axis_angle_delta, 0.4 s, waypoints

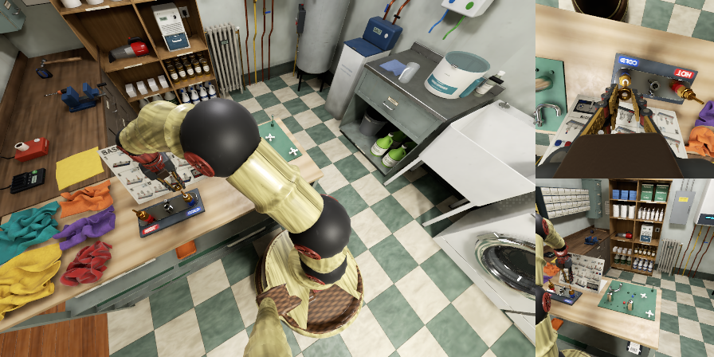R 511 393 188, 0 -1 -100, -31 95 -1, 24. Base. Camera 40 171 860, 46 -19 -87, -38 -93 1

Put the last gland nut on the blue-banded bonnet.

position: 0.0 0.1 -3.3; rotation: -0.51 0.49 -0.71 0.3; gripper: 1.5
base: 0.0 0.0 0.0
